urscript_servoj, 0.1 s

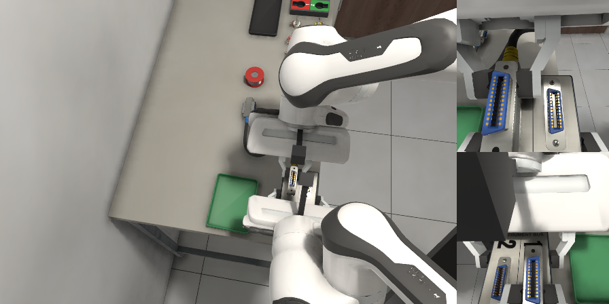R joints 10 16 11 121 44 72 44, 486 -73 146, -51 56 -65, 75 66 -2, 17. L joints -50 -55 104 137 145 37 79, 445 -51 109, 54 -60 -60, -75 -66 -2, 75. Camera 337 159 852, 35 -20 -91, -62 -78 -7
servoj([0.1665, 0.2792, 0.1867, 2.1166, 0.7751, 1.2619, 0.7656]) # right
rq_move(202) # right
servoj([-0.8693, -0.9622, 1.8170, 2.3949, 2.5321, 0.6436, 1.3827]) # left
rq_move(16) # left

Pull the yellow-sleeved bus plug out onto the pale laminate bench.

servoj([0.1549, 0.2683, 0.1847, 2.1083, 0.7855, 1.2837, 0.7499]) # right
rq_move(255) # right
servoj([-0.8813, -0.9475, 1.8272, 2.4008, 2.5206, 0.6561, 1.3921]) # left
rq_move(48) # left
